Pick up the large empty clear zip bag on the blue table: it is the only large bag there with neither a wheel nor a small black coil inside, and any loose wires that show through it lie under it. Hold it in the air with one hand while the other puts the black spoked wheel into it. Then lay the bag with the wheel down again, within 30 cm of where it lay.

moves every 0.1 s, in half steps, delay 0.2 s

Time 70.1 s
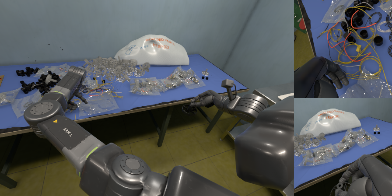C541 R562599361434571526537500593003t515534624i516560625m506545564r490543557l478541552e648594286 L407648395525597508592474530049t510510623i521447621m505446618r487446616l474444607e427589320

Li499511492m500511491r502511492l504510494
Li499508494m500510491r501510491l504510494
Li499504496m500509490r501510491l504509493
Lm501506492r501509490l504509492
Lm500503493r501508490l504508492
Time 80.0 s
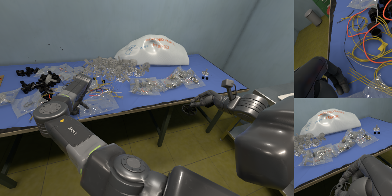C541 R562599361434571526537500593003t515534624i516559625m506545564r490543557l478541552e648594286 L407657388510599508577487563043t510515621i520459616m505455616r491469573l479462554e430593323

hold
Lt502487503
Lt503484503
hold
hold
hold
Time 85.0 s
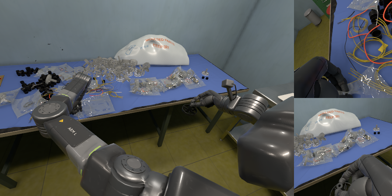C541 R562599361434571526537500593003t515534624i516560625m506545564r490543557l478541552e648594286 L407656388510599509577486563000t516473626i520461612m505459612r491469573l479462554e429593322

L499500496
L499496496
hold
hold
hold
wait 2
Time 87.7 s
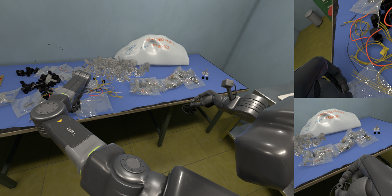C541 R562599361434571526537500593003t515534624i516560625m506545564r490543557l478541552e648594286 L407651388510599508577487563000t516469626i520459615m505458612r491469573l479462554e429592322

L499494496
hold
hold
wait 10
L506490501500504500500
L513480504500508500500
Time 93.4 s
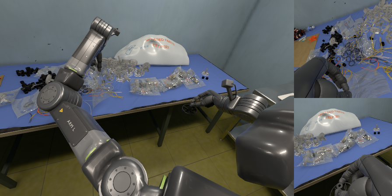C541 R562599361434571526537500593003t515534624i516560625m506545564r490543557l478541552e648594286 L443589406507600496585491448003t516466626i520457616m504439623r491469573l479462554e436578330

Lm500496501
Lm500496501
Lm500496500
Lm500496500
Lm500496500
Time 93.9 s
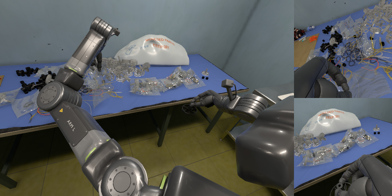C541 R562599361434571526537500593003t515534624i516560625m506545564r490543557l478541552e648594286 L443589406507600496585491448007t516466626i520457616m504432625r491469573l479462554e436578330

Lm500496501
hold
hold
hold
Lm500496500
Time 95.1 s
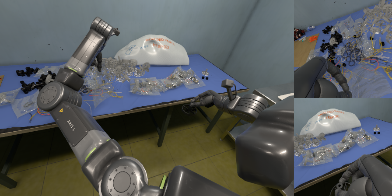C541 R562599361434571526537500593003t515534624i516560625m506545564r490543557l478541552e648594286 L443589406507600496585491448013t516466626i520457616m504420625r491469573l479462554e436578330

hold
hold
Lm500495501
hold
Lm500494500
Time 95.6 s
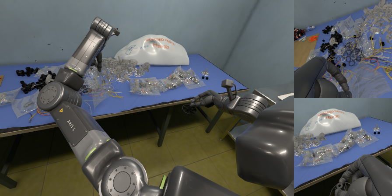C541 R562599361434571526537500593003t515534624i516560625m506545564r490543557l478541552e648594286 L443589406507600496585491448013t516466626i520457616m504419625r491469573l479462554e436578330

Lm500494500
Lm500494500
Lm500494500
Lm500494500
Lm500494500
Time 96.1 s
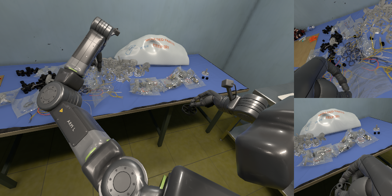C541 R562599361434571526537500593003t515534624i516560625m506545564r490543557l478541552e648594286 L443589406507600496585491448018t516466626i520457616m504410626r491469573l479462554e436578330

Lm500494500
Lm500495499
Lt503487496m500496499
Lm500496499
hold
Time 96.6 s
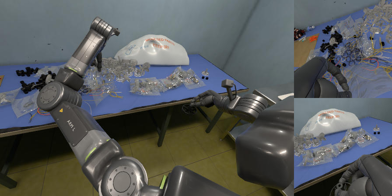C541 R562599361434571526537500593003t515534624i516560625m506545564r490543557l478541552e648594286 L443589406507600496585491448021t516466626i520457616m504402626r491469573l479462554e436578330

hold
hold
hold
hold
hold
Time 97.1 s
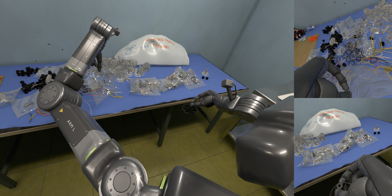C541 R562599361434571526537500593003t515534624i516560625m506545564r490543557l478541552e648594286 L443589406507600496585491448022t516466626i520457616m504400625r491469573l479462554e436578330

hold
hold
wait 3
Lm500495499
Lm500494499
hold
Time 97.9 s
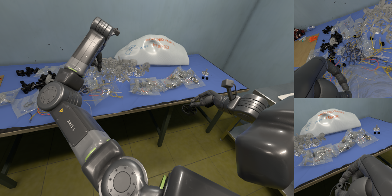C541 R562599361434571526537500593003t515534624i516560625m506545564r490543557l478541552e648594286 L443589406507600496585491448023t516466626i520457616m504399625r491469573l479462554e436578330

Lm500495499
hold
hold
hold
hold
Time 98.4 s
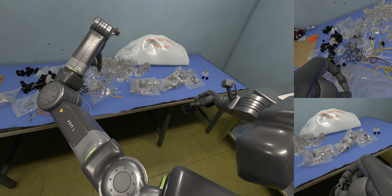C541 R562599361434571526537500593003t515534624i516560625m506545564r490543557l478541552e648594286 L443589406507600496585491448024t516465626i520457616m505396624r491469573l479462554e436578330

hold
L500496498500504500500t506471487m499495500
L500496498500508500500
L500496498500516500500m500495500
L500496498500524500500t506472486m500495500
L500496500500532500500
L500498500500536500500
L498498500502538500500
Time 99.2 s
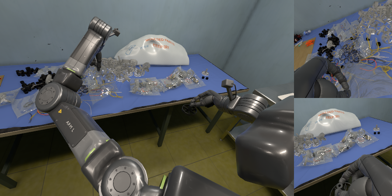C541 R562599361434571526537500593003t515534624i516560625m506545564r490543557l478541552e648594286 L442589406507600494578491438024t516462625i521454617m504392625r491469573l479462554e435579329

L498498500502538500500
L498496498500536500500
L500496500500536500500
L500496500500534500500
L500496500502530500500
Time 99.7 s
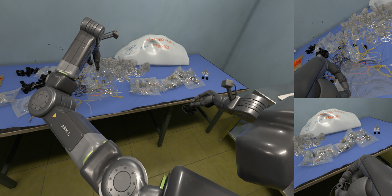C541 R562599361434571526537500593003t515534624i516560625m506545564r490543557l478541552e648594286 L442589407504600492554491416025t516462624i521454617m504391625r491469573l479462554e432580325

L500496498502522500500
L500496498500514498500
hold
L502496498500502500500
hold
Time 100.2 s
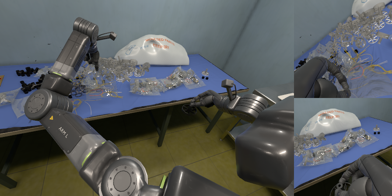C541 R562599361434571526537500593003t515534624i516560625m506545564r490543557l478541552e648594286 L441589407504600492537491407025t515462624i521454617m504391625r491469573l479462554e431580324

L501498496
hold
hold
hold
hold
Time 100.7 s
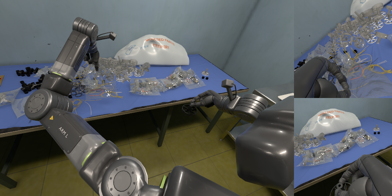C541 R562599361434571526537500593003t515534624i516560625m506545564r490543557l478541552e648594286 L441590407503600492536491407025t515462624i521454617m504391625r491469573l479462554e431580324

Lm500488497
hold
Lm500489497
Lm499492497
Lm499492498
hold
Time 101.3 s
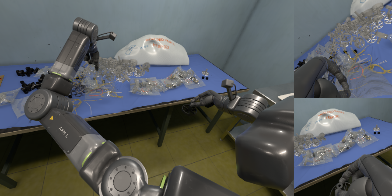C541 R562599361434571526537500593003t515534624i516560625m506545564r490543557l478541552e648594286 L441590407503600492536491407030t515462624i521454617m505381623r491469573l479462554e431580324

hold
hold
hold
hold
Lm500486492
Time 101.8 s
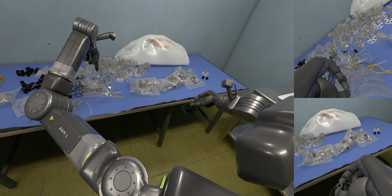C541 R562599361434571526537500593003t515534624i516560625m506545564r490543557l478541552e648594286 L441590407503600492536491407031t515462624i521454617m504378623r491469573l479462554e431580324

hold
Lm500488493
hold
hold
Lm499494497
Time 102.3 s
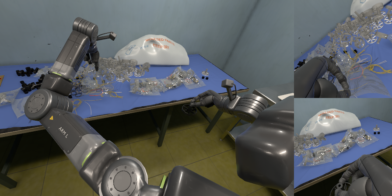C541 R562599361434571526537500593003t515534624i516560625m506545564r490543557l478541552e648594286 L441590407503600492536491407036t515462624i521454617m505368617r491469573l479462554e431580324

hold
Lm500497499
Lm500497499
hold
hold
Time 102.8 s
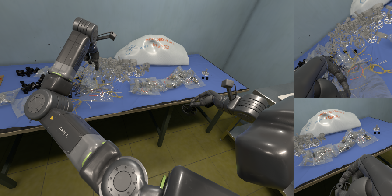C541 R562599361434571526537500593003t515534624i516560625m506545564r490543557l478541552e648594286 L441590407503600492536491407040t515462624i521454616m504360613r491469573l479462554e431580324

Lt507473487
hold
hold
hold
hold
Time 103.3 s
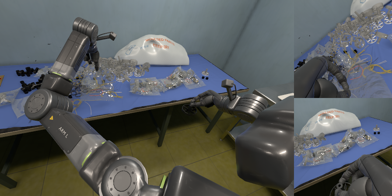C541 R562599361434571526537500593003t515534624i516560625m506545564r490543557l478541552e648594286 L441590407503600492536491407041t515462624i521454616m504359613r491469573l479462554e431580324

hold
hold
hold
Lm500506503
Lm500513508
Lm499514508
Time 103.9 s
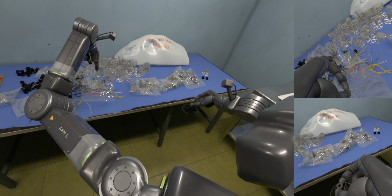C541 R562599361434571526537500593003t515534624i516560625m506545564r490543557l478541552e648594286 L441590407503600492536491407041t515462624i521454616m504359613r491469573l479462554e431580324

Lm499514507
Lm499514506
Lm498515505
Lm498515504
Lm499515503
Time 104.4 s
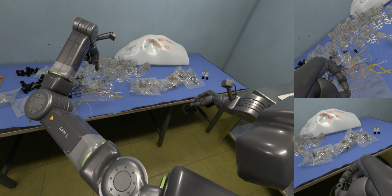C541 R562599361434571526537500593003t515534624i516560625m506545564r490543557l478541552e648594286 L441590407503600492536491407028t515462624i521454616m503385626r491469573l479462554e431580324

Lm500515502
Lm501515501
Lm501515500
Lm501515499
Lm501515498
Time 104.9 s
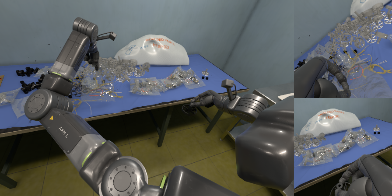C541 R562599361434571526537500593003t515534624i516560625m506545564r490543557l478541552e648594286 L441590407503600492536491407017t515462624i521454617m502407629r491469573l479462554e431580324

Lm501514498
Lt507472486m500512498
Lm500511499
Lm500510498
Lm501510498
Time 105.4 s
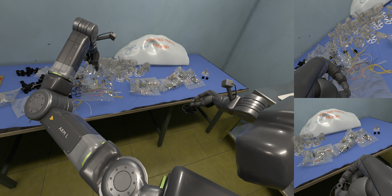C541 R562599361434571526537500593003t515534624i516560625m506545564r490543557l478541552e648594286 L441590407503600492536491407005t516462624i521454617m503430626r491469573l479462554e431580324

Lt507473487m501510498
Lm501510497
Lm500508497
Lm500505498
hold
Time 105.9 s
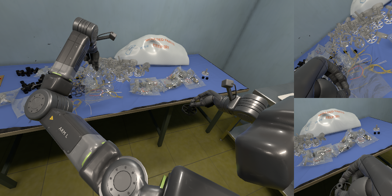C541 R562599361434571526537500593003t515534624i516560625m506545564r490543557l478541552e648594286 L441590407503600492536491407000t515461624i521453618m504448622r491469573l479462554e431580324

hold
hold
Lt506474488
hold
hold
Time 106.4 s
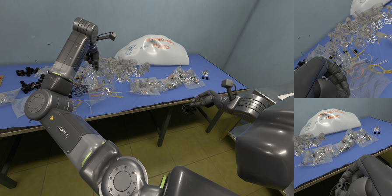C541 R562599361434571526537500593003t515534624i516560625m506545564r490543557l478541552e648594286 L441590407503600492536491407000t515461624i521453618m504449622r491469573l479462554e431580324

hold
hold
hold
hold
L512496496500504500500
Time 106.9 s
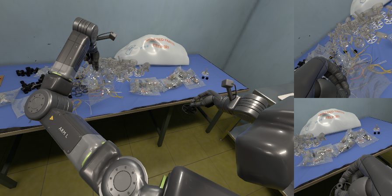C541 R562599361434571526537500593003t515534624i516560625m506545564r490543557l478541552e648594286 L441590407503600492536491407000t515461624i521453618m504449622r491469573l479462554e431580324

L525494494502510500500
L547494491502518500500
L565494488504526499500
L585492488504534499500
L597490486506538499500
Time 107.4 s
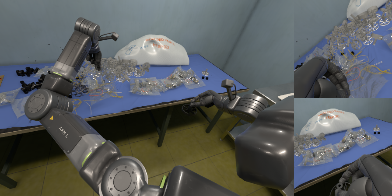C541 R562599361434571526537500593003t515534624i516560625m506545564r490543557l478541552e648594286 L449589406502600493526492404000t515461624i521453618m504449622r491469573l479462554e431580324

L603490485506540499500e506494511
L603492485504540499500e510492513
L603492485504540499500
L601492485504540499500
L601492485506540499500
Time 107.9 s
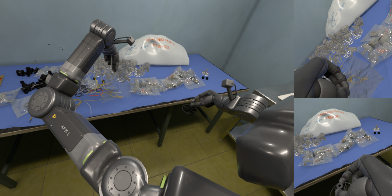C541 R562599361434571526537500593003t515534624i516560625m506545564r490543557l478541552e648594286 L471588404500600496496496400000t514460624i521452618m504449622r491469573l479462554e433579327

L598492482506542499500
L590494479506540497500
L581496474505540495500
R503494495 L570502470505540493500
R507490495 L560502467505540493500
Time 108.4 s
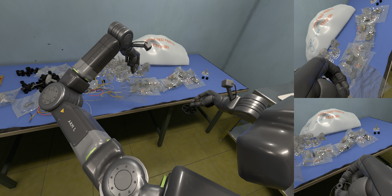C541 R562599361434571526537500593003t515534624i516560625m506545564r490543557l478541552e648594286 L495587401500600500463500407000t514459624i521452618m504449622r491469573l479462554e438579332

R515482494 L555504464505540491500
R523476493 L553504462503540492500e495502497
R531468489 L553506462503540492500e498500498
R536464487 L553504464505540491500
R540460486 L553506464505540491500
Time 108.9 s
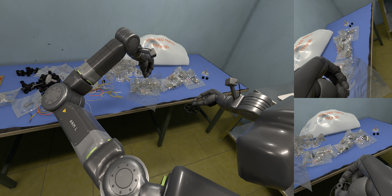C541 R565596360434571526537500593003t515534624i516560625m506545564r490543557l478541552e651592284 L510588393506600503434506425000t514459623i521452618m504448622r491469573l479462554e438580332

R541456488 L553506462505540491500
R543456488 L551506462503538493500
R543456488 L553506464503538493500
R542458486 L553504464505540491500
R542458486 L553506464505540491500
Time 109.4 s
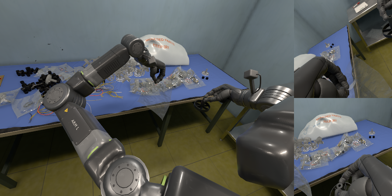C541 R575586358434571526537500593003t515535624i516560625m506545564r490543557l478541552e656587279 L523590385514599503414513452000t513459623i521452618m504448622r491469573l479462554e439582334

R540456486 L553506464505540491500
R543456488 L553506464503540493500
R543458488 L553506464503540492500
R541460488 L551506464503540493500e529504522
R532464487 L548506467505536493500
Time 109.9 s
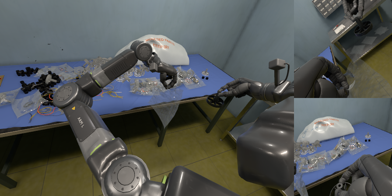C541 R585576355434571526537500593003t515535624i516560625m506545564r490543557l478541552e660582274 L536592377521598501403520484000t513459623i521452618m504448622r491469573l479462554e445584339

R527470490 L542502472503530493500
R519480491 L531502477501522496500
R511486494 L520500485502514498500
R506492497 L509500491502508498500t509477489
hold
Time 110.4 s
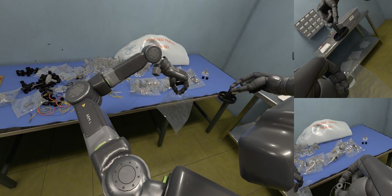C541 R592570353434571526537500593003t515535624i516560625m506545564r490543557l478541552e662580271 L547594371525597497404525509000t513458623i521450620m504447623r491469573l479462554e451585343

hold
Rt500507498
hold
R501498496
hold
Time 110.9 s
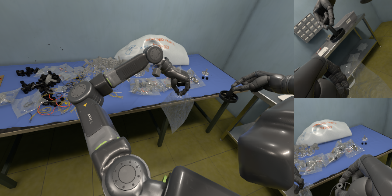C541 R593569354434571526537500593003t515535624i516560625m506545564r490543557l478541552e662580271 L547594370526597497404526512000t513458623i521450620m504447623r491469573l479462554e451585343

R501500496500498498500t501511497i502489497 Li499510495
R499500496499496496500t501512496i502488496l500500499
R495502497501492494500t501513496i502487496m500500499
R493502497500488488500r500501499
R491506495502482484500
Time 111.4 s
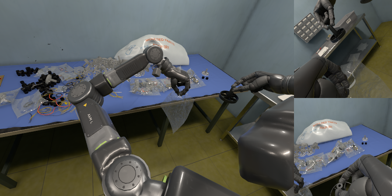C541 R593569353435572525535499594002t514535624i516560625m506545564r490543557l478541551e662579271 L547594370526597497404526512000t514458623i523450620m504448623r491469573l479462554e451585343

R489508496501478480500t502513496
R487510496501474478500
R487508496500474476500
R485508494500474476500
R485508494501474478500
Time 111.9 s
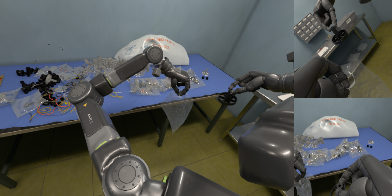C541 R590572353444581515518495598002t514535624i516560625m506545563r490543556l478541551e660578274 L547594370526597497404526512000t514458623i523450620m504448623r491469573l479462554e451585343

R487510494501474478500 L501498496500502500500
R487510494501476478500 L503498492500504500500
R487510494500474476500 L506498485500508500500
R485508494500474476500 L509496476500514500500
R485508494500474476500 L512496468500520500500
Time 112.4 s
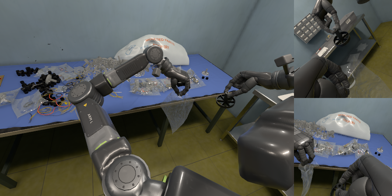C541 R587575351459591505495493600002t514535624i516560625m506545563r490543556l478541551e656575278 L547594370526597497404526513000t514458623i523450620m504448623r491469573l479462554e451585343

R485510494501476478500 L515496461500526500500
R487512494501474478500 L516498455500528500500
R487510492501474478500 L516498455500528502500
R487510492501476478500 L516498457498528502500
R487508494501480480500 L513496464498524500500
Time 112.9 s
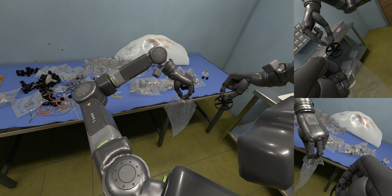C541 R584579350477597498472495596002t514535624i516560625m506545563r490543556l478541551e652572282 L550594361525597492409526531000t515458623i523450620m504448623r491469573l479462554e456586346

R489506496502484484500t503513496 L510496470500518500500
R493502495501488490500 L507498479500512500500
L506498485500508500500
R499500496500498498500 L503498493
hold
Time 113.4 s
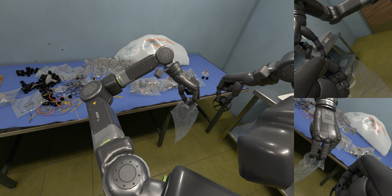C541 R582581350492600496458500591002t515535624i516560625m506545563r490543556l478541551e649570284 L553594354523597487415526546000t515458623i523450620m504448623r491469573l479462554e460587348

hold
hold
hold
hold
hold
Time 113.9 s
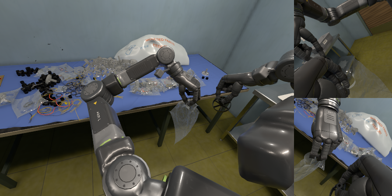C541 R582581350492600496458500591002t515535624i516560625m506545563r490543556l478541551e649570284 L553594354523597487415526546000t515458623i523450620m504448623r491469573l479462554e460587348

hold
Rr499499505
hold
Rr499499505
Rr499500505
Rr499500506
Rr499500506
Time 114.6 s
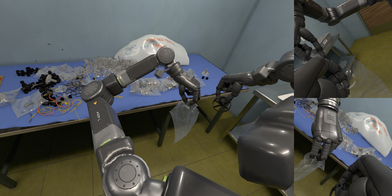C541 R582581350492600496458500591002t515535624i516560625m506545563r489542561l478541551e649570284 L553594354523597487415526546000t515458623i523450620m504448623r491469573l479462554e460587348

Rr499501506
Rr500501506
Rr500501506
Rr500502506
Rr500502506
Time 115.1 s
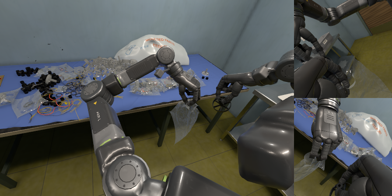C541 R582581350492600496458500591002t515535624i516560625m506545563r488543571l478541551e649570284 L553594354523597487415526546000t515458623i523450620m504448623r491469573l479462554e460587348

Rr500503506
Rr500503506
hold
hold
Rr501495500
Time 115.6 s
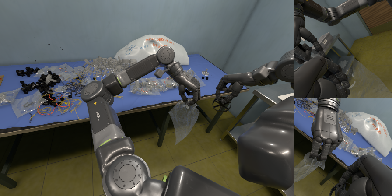C541 R582581350492600496458500591002t515535624i516560625m506545563r488547581l478541551e649570284 L553594354523597487415526546000t515458623i523450620m504448623r491469573l479462554e460587348

Rr500502505
Rr500504506
Rr500504506
Rr500505506
Rr500505506
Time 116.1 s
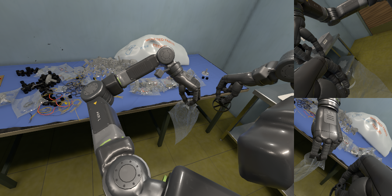C541 R582581350492600496458500591002t515535624i516560625m506545563r488549587l478541551e649570284 L553594354523597487415526546000t515458623i523450620m504448623r491469573l479462554e460587348

Rr500506506
Rr500506505
Rr500507505
Rr500507505
Rr499507505
